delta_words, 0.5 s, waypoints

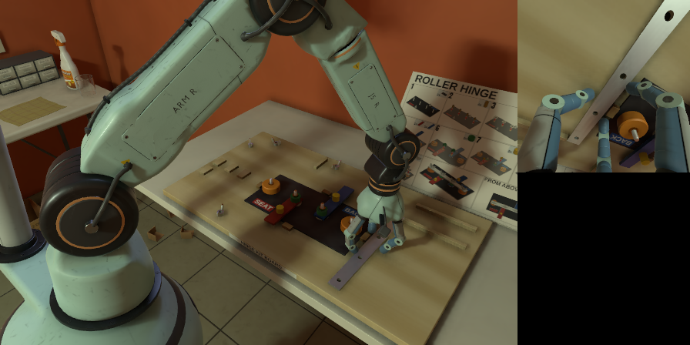R 228 611 597, 0 100 0, -75 0 66, 60, tips 0 -24 147, 39 23 146, -39 23 147. Base. Camera 650, -2 57 82, 100 4 0

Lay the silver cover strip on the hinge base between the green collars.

R right 7 near 6 ccw 4 close 1t500500500i501498501m500500500
